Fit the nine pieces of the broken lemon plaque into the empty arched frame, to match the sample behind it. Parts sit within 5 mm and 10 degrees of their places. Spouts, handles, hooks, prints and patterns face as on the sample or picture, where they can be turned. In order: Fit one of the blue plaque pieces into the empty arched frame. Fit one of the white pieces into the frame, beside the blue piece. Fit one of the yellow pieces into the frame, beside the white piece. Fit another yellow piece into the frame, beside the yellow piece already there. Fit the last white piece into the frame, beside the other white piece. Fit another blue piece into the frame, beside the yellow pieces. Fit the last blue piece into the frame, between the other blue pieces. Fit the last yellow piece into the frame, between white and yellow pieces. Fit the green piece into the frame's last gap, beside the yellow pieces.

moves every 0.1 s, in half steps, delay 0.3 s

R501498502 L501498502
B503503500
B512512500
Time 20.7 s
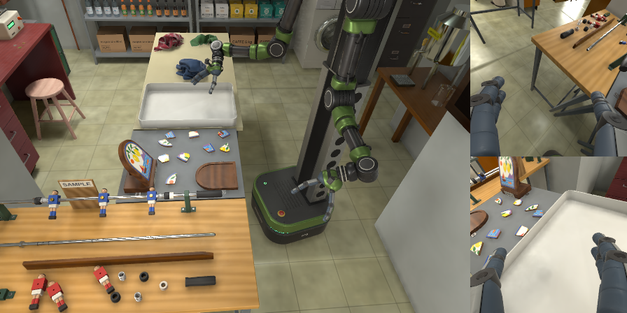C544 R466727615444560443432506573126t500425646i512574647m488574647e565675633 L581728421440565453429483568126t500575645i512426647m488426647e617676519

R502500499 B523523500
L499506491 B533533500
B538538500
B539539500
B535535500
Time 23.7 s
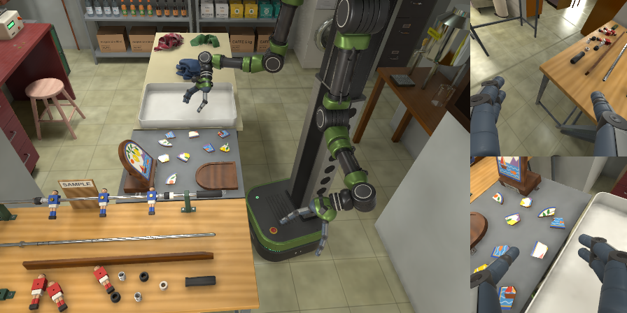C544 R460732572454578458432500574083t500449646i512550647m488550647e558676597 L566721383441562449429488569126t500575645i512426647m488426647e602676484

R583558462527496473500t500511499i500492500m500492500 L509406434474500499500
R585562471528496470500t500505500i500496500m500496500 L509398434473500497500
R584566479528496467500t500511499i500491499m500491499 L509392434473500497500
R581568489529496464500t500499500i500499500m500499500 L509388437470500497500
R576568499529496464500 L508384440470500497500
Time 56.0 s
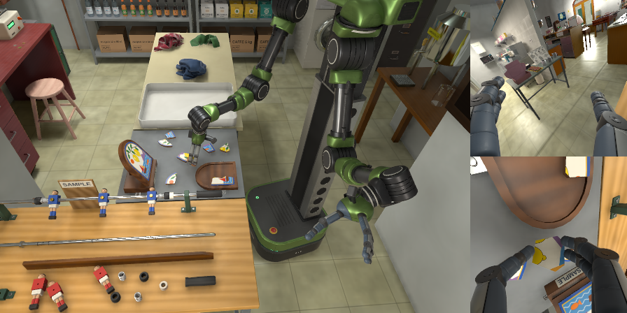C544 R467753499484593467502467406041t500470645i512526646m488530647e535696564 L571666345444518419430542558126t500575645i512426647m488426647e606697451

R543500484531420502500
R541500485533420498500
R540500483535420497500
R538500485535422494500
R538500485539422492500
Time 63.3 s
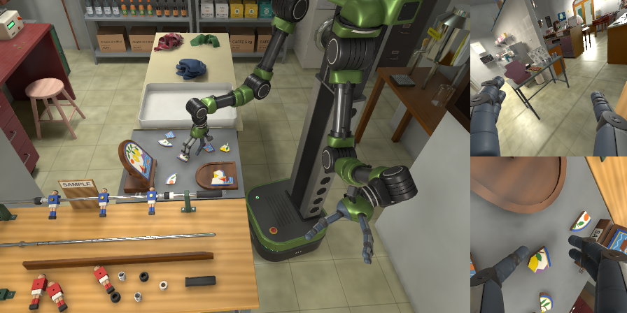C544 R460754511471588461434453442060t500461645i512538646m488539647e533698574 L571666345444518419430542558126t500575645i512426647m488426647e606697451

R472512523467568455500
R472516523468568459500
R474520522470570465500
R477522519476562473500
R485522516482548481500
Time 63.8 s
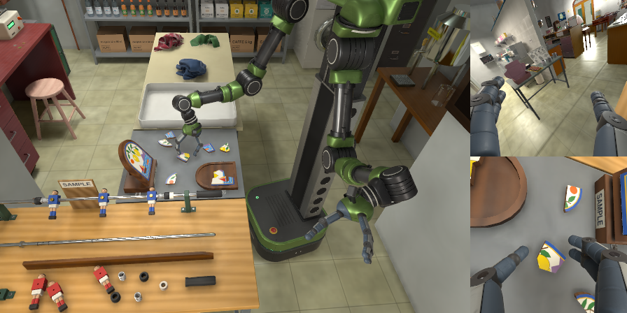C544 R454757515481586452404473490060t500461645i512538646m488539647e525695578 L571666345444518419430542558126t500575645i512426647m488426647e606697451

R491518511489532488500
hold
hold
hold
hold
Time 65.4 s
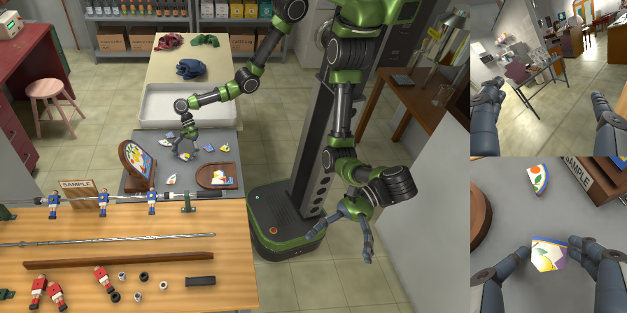C544 R449765518476582448405491530060t500461645i512538646m488539647e524696581 L571666345444518419430542558126t500575645i512426647m488426647e606697451

hold
Ri500495500m500495500
Rt500505500i500496500m500495500
Rt500503500i500498500m500498500
Rt500504500i500497500m500497500
Ri500498500
Rt500505500i500497500m500496500
R501492502m500495499
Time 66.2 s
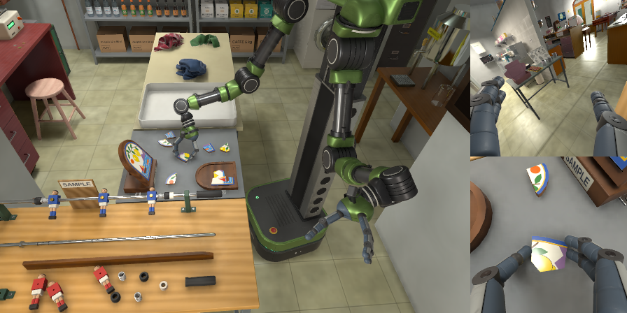C544 R450766518476582448405491530048t500467645i512530646m488534647e524696581 L571666345444518419430542558126t500575645i512426647m488426647e606697451

R506476501m500494499
R512462496504486505500
R523454491509464513500
R531456488519442523500
R534466485525432531500
R534474485529428536500
R532482487531430539500
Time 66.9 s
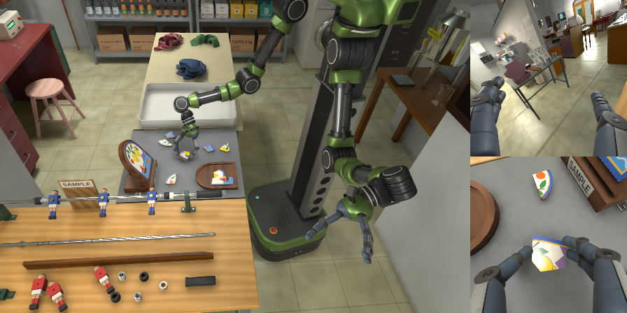C544 R452760517478583448403486519047t500467646i512529646m488534647e526696580 L571666345444518419430542558126t500575645i512426647m488426647e606697451

R532486487533432543500
R531488488533434545500
R531488488532436548500
R532490489531436549500
R532492489530436552500
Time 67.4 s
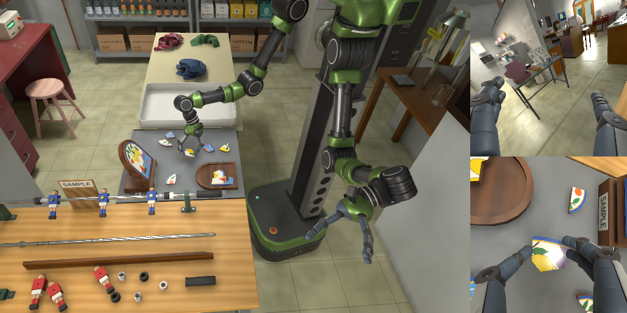C544 R458756514479587456414462466047t500467646i512529646m488534647e531697575 L571666345444518419430542558126t500575645i512426647m488426647e606697451

R533494488530436552500
R533494488529434550500
R532494489528434549500
R532496489528432546500
R532496489530430542500
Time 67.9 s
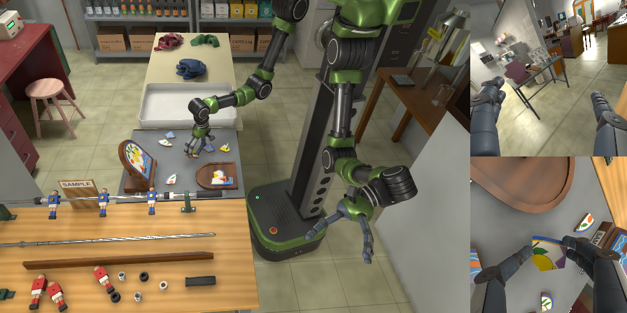C544 R464754511466586463457450425047t500467646i512529646m488534647e542701576 L571666345444518419430542558126t500575645i512426647m488426647e606697451

R532498489533428538500
R532498489533426533500
R531498488534426527500
R531498488538426519500
R528496487541426512500
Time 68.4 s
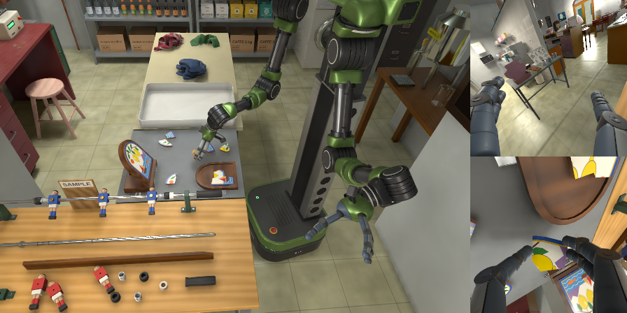C544 R471754508459583462514464408047t500467646i512529646m488534647e552704580 L571666345444518419430542558126t500575645i512426647m488426647e606697451

R526498488545426507500
R525498490546428502500
R525500490548430498500
R523500488550432494500
R522500489553432491500
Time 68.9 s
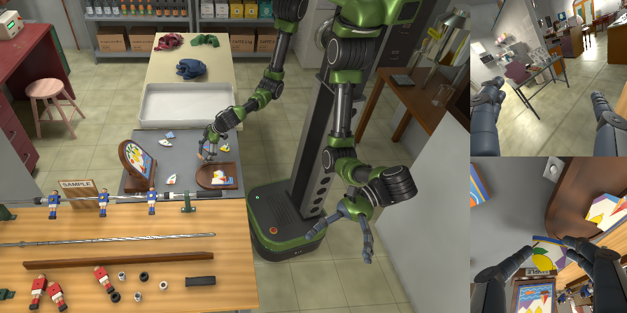C544 R477754506469589467564493423047t500467646i512529646m488534647e555704581 L571666345444518419430542558126t500575645i512426647m488426647e606697451

R521500488555434490500
R521500488556436489500
R521502488557438486500
R521502488558438485500
R521504488561438485500
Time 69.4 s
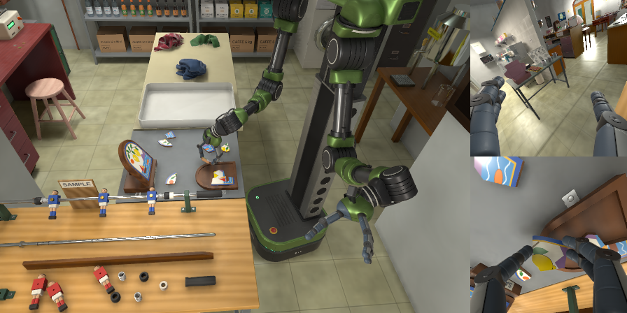C544 R482754503485598491592510463047t500467646i512529646m488534647e552703574 L571666345444518419430542558126t500575645i512426647m488426647e606697451

R519506489561440485500
R519508489561442485500
R519510489561444485500
R519512492553452489500
R515514494541464492500
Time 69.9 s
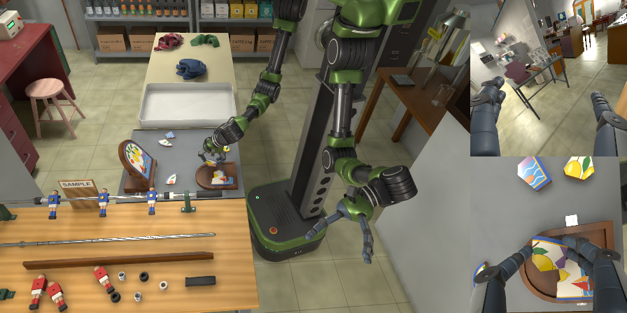C544 R486756501491595529599506511047t500467646i512529646m488534647e548698562 L571666345444518419430542558126t500575645i512426647m488426647e606697451

R510512497525478494500
R506508501
hold
hold
R501498502500500500500
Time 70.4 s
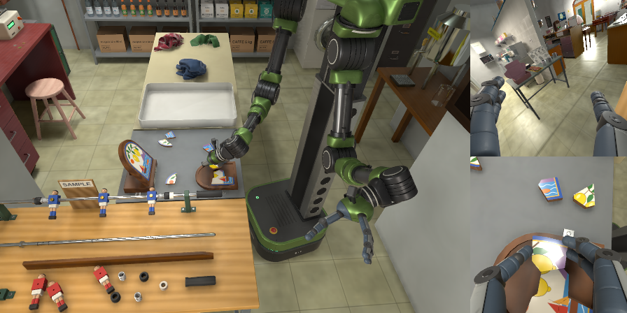C544 R488758500485582555592492538047t500467646i512529646m488534647e547694554 L571666345444518419430542558126t500575645i512426647m488426647e606697451

hold
R501498502t500505499i500499500
hold
R501502502
R500506500498498501500
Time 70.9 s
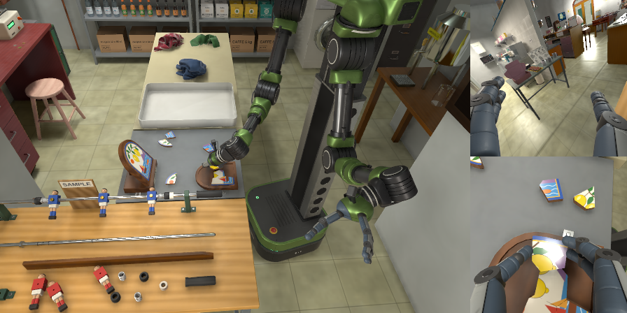C544 R489759500485582555592490538046t500467646i512528646m488534647e547694554 L571666345444518419430542558126t500575645i512426647m488426647e606697451

R500512500
R500514500
R500516503
R500514503
R501510504500500500500
hold
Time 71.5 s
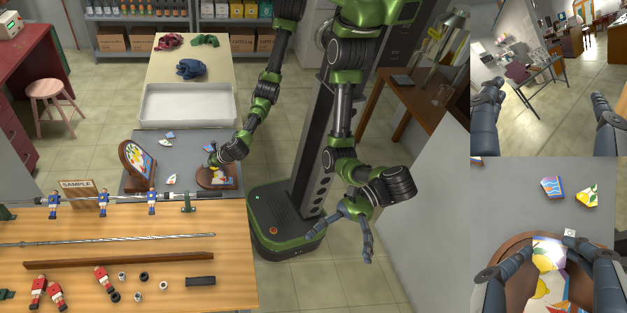C544 R488761500485582555592491539046t500468646i512528646m488534647e547694553 L571666345444518419430542558126t500575645i512426647m488426647e606697451

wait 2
Rt500503500m500495500
Rt500501500m500498500
Rt500499500i500501500m500501500
Rt500498500i500503500m500502500
Rt500496500i500504500m500503500
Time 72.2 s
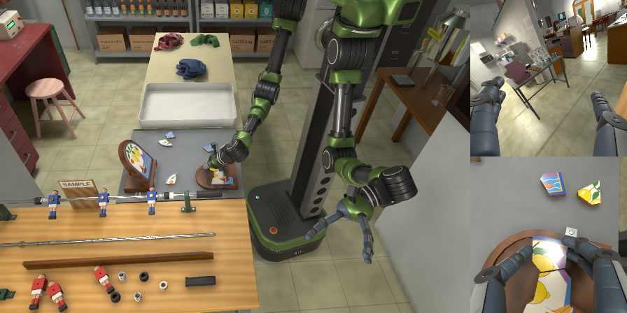C544 R488762500485582555592491539047t500467646i512528646m488535647e547694553 L571666345444518419430542558126t500575645i512426647m488426647e606697451

Rt500495500i500505500m500504500
Rt500495500i500507500
Rt500496500m500500499
R500496503m500499500
R500482503t500498500
R496464501t500499500
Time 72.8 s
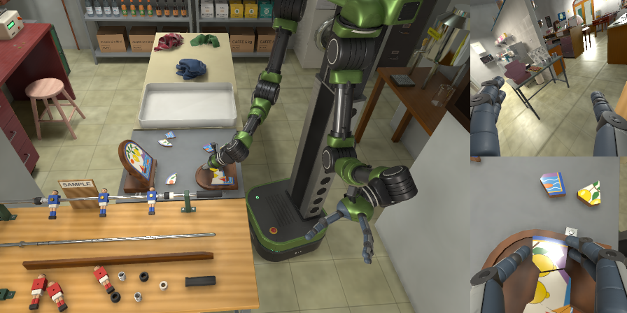C544 R488762500485582555592491539058t500462646i512535646m488538647e547694553 L571666345444518419430542558126t500575645i512426647m488426647e606697451

R488432497497502500500t500501500
R474406492494504499500
R457388484489508498500
R442386481482512496500
R425390475476518495500
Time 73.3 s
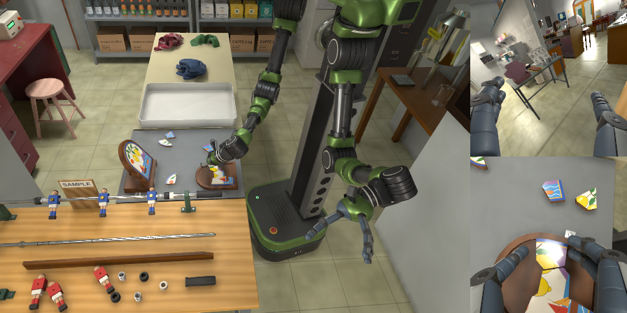C544 R486753499485583554592491539059t500461646i512537646m488538647e546694554 L571666345444518419430542558126t500575645i512426647m488426647e606697451

R413400472471520494500
R402410467466524495500
R395422465463526497500
R391434463460528497500
R386446462457528499500
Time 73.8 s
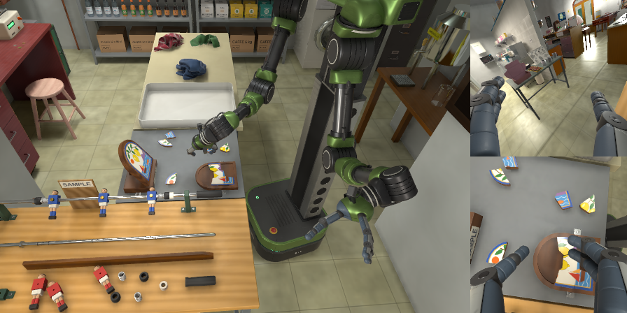C544 R471732493494591541596493529059t500461646i512537646m488538647e536688549 L571666345444518419430542558126t500575645i512426647m488426647e606697451

R386458462456528500500
R390470464455528503500
R412486470464524504500
R439498480474518504500
R467504492485510503500
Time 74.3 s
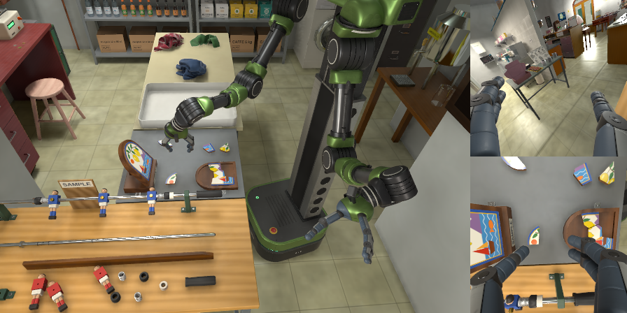C544 R448722483501599513599498510059t500461646i512537646m488538647e521677544 L571666345444518419430542558126t500575645i512426647m488426647e606697451

R486502498491504501500
hold
hold
hold
R502500503
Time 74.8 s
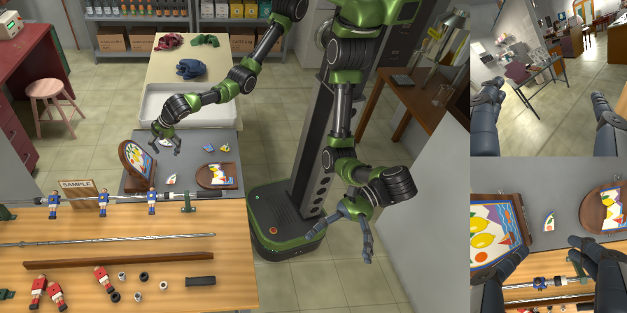C544 R440722480500600500600500502059t500461646i512537646m488538647e516673544 L571666345444518419430542558126t500575645i512426647m488426647e607697451

R502506503e500504497 L502504503e499506498
R502516503e500516497 L502516503e499518498
R502532503e499530498 L502532503e499534498
R502546503e499542498 L501546502e499546498
R502560503e499550498 L500558503e500554503
R501562502e499552498 L500560503e498556504
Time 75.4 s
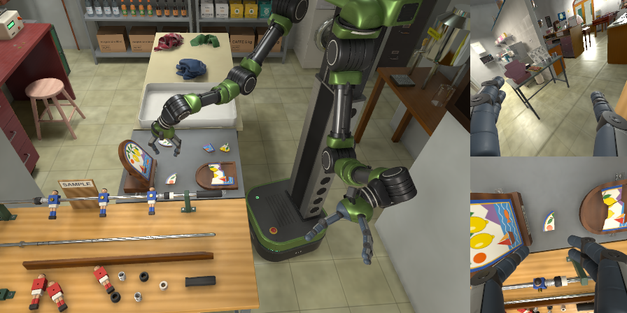C544 R440725480500600500600500502059t500461646i512537646m488538647e516676544 L571669345444518419430542558126t500575645i512426647m488426647e607699451

R501562502e499552498 L501560504e498556504
R501552502e499550498 L502554503e500554500
R502550503e499550498 L502552503e499554498
R502550503e499550498 L502550503e499552498
R502550503e499550498 L502548503e500552497
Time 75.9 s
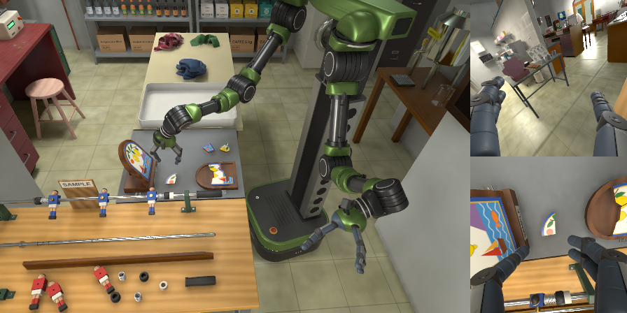C544 R440737480500600500600500502059t500461646i512537646m488538647e516687544 L571681345444518419430542558126t500575645i512426647m488426647e606711452

R500552503e498550497 L502552503e499552498
R500552503e498550497 L502552503e499554498
R500554503e498552497 L501552502e499554498
R502552503e499552498 L501552502e499554498
R502550503e499552498 L500550503e499554498
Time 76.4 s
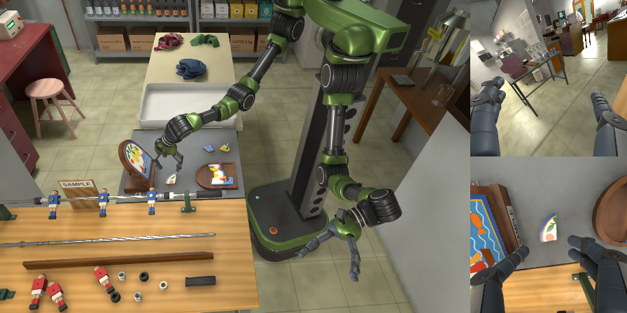C544 R440748480500600500600500502059t500461646i512537646m488538647e516698544 L571692345444518419430542558126t500575645i512426647m488426647e606722452

R502550503e499552498 L501550504e499554498
R501546502e498552497 L501546504e499552496
R501536502e498546497 L502534503e501548492
R501520502 L502520503
hold
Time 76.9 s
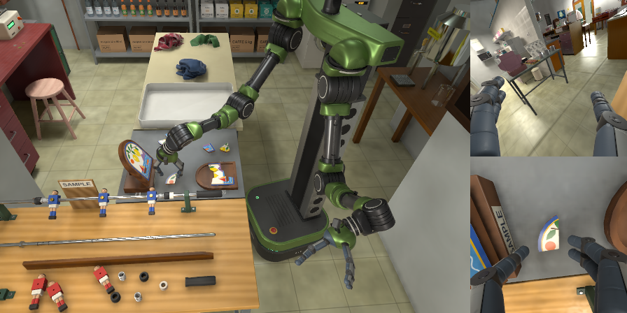C544 R440759480500600500600500502059t500461646i512537646m488538647e516709544 L571703345444518419430542558126t500575645i512426647m488426647e606733452

L502500503
hold
hold
hold
R502510503t500505500i500495500m500495500
R501518504
